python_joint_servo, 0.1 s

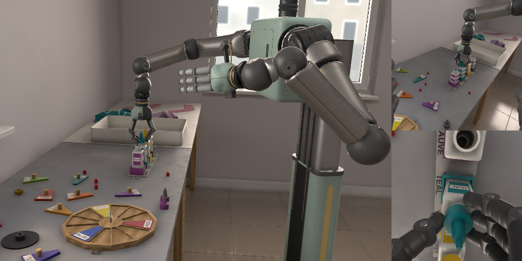R joints 80 57 -96 91 -76 -6 127, 520 -377 137, 0 -1 -100, 100 -6 0, 27, tips 0 -22 145, 23 16 146, 0 23 147, -23 16 146. L joints -16 46 47 136 -69 38 157, 378 225 462, 33 -93 -16, -94 -34 4, 126, tips 0 76 145, 23 -74 147, 0 -74 147, -23 -74 147. Torso joints 848. Base. Camera 630 1355 585, -19 -95 -23, -98 19 4
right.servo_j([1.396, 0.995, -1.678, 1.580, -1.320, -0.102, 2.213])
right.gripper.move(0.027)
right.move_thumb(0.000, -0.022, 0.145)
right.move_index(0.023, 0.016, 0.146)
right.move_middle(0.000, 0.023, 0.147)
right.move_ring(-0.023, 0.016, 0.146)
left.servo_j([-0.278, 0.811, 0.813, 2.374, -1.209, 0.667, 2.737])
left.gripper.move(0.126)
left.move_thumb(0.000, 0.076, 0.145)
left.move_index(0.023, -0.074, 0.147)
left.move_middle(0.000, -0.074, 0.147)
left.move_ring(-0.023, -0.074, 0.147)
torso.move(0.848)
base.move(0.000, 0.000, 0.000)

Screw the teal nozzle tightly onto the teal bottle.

right.servo_j([1.410, 0.997, -1.700, 1.585, -1.304, -0.097, 2.486])
right.gripper.move(0.012)
right.move_thumb(0.000, -0.015, 0.143)
right.move_middle(0.000, 0.013, 0.145)
right.move_ring(-0.023, 0.015, 0.145)
left.servo_j([-0.277, 0.812, 0.814, 2.375, -1.209, 0.667, 2.740])
torso.move(0.847)
